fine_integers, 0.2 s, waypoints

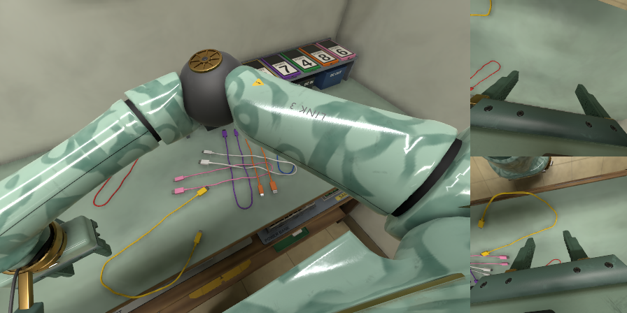R 351 154 935, 12 0 -99, -5 100 0, 55. L 425 363 1005, 26 1 -97, 0 100 1, 110. Base. Head -29 52. Camera 132 -36 1368, 54 -30 -78, -48 -88 0
35093,15414,93534,-729,30203,-4,5485,42469,36275,100463,-34,28786,79,11000,0,0,0,-5008,9005

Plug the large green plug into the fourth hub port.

35698,14091,97855,-725,30037,15,5485,42438,36480,103539,-27,28790,89,11000,2,19,-4,-4987,9011
